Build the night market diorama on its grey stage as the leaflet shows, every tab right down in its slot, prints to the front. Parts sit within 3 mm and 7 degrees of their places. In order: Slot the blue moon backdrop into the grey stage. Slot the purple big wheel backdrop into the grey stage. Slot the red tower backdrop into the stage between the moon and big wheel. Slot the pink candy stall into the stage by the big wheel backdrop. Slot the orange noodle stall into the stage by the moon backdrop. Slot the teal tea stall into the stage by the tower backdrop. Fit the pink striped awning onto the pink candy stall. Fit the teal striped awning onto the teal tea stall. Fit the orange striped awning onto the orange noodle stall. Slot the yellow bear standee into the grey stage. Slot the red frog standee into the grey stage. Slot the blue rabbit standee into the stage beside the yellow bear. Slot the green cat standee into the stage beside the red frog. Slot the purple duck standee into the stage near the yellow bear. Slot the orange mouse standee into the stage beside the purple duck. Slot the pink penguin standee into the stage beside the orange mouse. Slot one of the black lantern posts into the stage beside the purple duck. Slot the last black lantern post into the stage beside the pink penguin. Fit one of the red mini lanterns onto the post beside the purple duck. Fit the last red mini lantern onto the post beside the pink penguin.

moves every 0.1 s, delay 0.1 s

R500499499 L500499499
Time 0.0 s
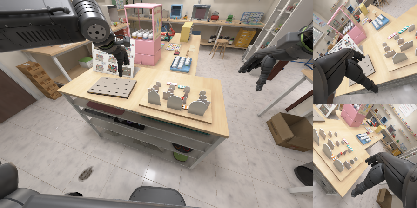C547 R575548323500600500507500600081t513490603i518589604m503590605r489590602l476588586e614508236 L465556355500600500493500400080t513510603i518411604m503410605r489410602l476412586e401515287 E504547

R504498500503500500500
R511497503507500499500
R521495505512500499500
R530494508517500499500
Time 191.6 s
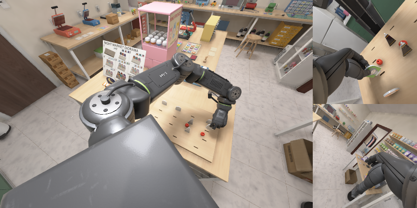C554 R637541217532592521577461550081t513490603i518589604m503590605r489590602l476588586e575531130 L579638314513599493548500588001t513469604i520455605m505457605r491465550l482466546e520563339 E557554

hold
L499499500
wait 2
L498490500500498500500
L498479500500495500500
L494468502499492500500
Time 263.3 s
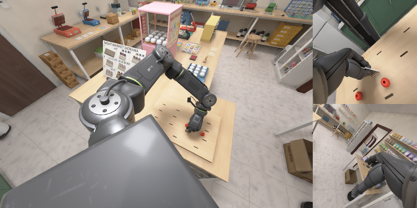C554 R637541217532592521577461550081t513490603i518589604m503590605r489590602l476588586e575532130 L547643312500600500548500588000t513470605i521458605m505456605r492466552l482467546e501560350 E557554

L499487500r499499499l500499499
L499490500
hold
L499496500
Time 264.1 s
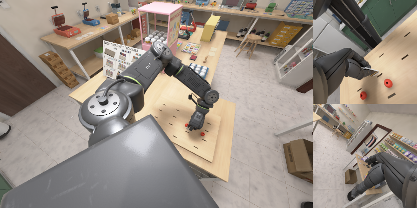C554 R637541217532592521577461550081t513490603i518589604m503590605r489590602l476588586e575532130 L547639312500600500548500588000t513470605i521458605m505456605r491465550l482466545e500558351 E557554

L495490501500494500500
L491487503500491500500
L486487506500487500500e475491508
L476491510500478500500e461491510
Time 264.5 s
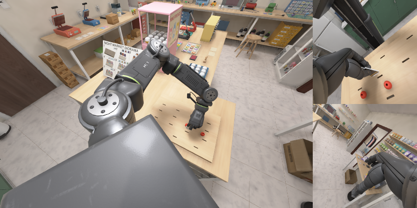C554 R637541217532592521577461550081t513490603i518589604m503590605r489590602l476588586e575532130 L545635313500600500540500592000t513470605i521458605m505456605r491465550l482466545e495556352 E557554

L467495514500468500500e444492511
L459498517499461500500e427494509
L455499519499458499500
L454500519499457499500
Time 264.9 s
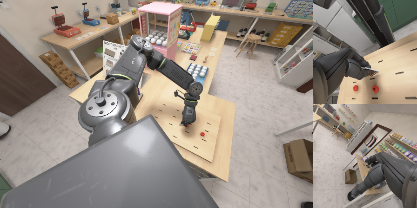C554 R637541217532592521577461550081t513490603i518589604m503590605r489590602l476588586e575532130 L534634318500600500502500600000t513470605i521458605m505456605r491465550l482466545e474554355 E557554

L455501519500456500500
L455501518499456500500
L455501518499456500500
L454500518500456500500
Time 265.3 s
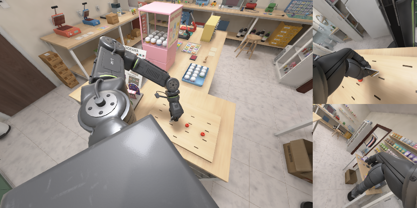C554 R637541217532592521577461550081t513490603i518589604m503590605r489590602l476588586e576532130 L521635324501600500460500592000t513470605i521458605m505456605r491465550l482466545e454555352 E557554

L454500519500456500500
L454501519500456500500
L454501519500456500500
L455501519500456500500t502492498r500499499
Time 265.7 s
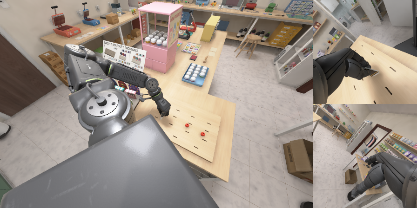C554 R637541217532592521577461550081t513490603i518589604m503590605r489590602l476588586e576531130 L505635331501600500417501556000t513470605i521458605m505456605r491465550l482466545e424555336 E557554

L455501519500456500500
L454501519500456500500
L454501519501456500500e467486452
L454500519501457500500e471487452
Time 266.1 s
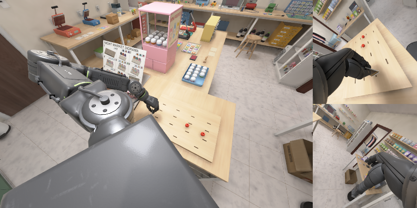C554 R637541217532592521577461550081t513490603i518589604m503590605r489590602l476588586e576531130 L493635337501600500401501515000t513470605i521458605m505456605r491465550l482466545e413552324 E557554

L455500518501457500500e474495450
L455501518500456500500
Re500500500 L455501519500456500500e479513444
L455501519500456500500e483518444
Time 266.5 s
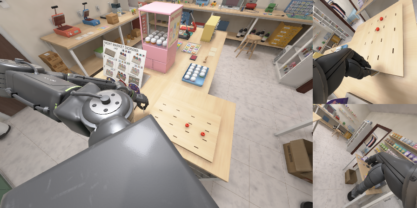C554 R637541217532592521577461550081t513490603i518589604m503590605r489590602l476588586e576531130 L478636343500600501406501467000t513470605i521458605m505456605r491465550l482466545e404550308 E557554

L455501519501456500500e488521447
L455502519501455500500e492522452
L455502520501456501500e495519461
L458506519501458501500e498513476
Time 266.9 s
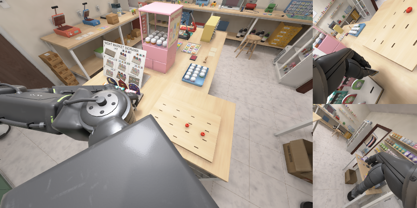C554 R637541217532592521577461550081t513490603i518589604m503590605r489590602l476588586e576531130 L462636350500600501437501422000t513470605i521458605m505456605r491465550l482466545e399557288 E557554

L462510517501462501500e499509487
L473513513501472501500e501512495
L484514508501482501500e501513498
L492512504e501509501
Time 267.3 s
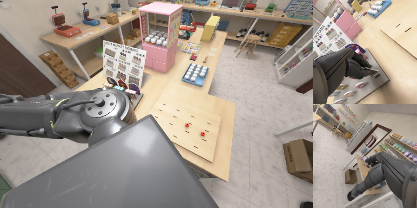C554 R637541217532592521577461550081t513490603i518589604m503590605r489590602l476588586e576531130 L452640354499600501468501405000t513470605i521458605m505456605r491465550l482466545e399560284 E557554

L496509502500495500500e501504504
L498506501500498500500e501500506
Le500496506
hold
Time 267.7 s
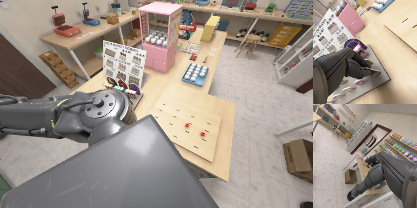C554 R637541217532592521577461550081t513490603i518589604m503590605r489590602l476588586e576531130 L451642355499600501472501404000t513470605i521458605m505456605r491465550l482466545e399561286 E557554

L500501500
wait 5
L501500500
hold
hold
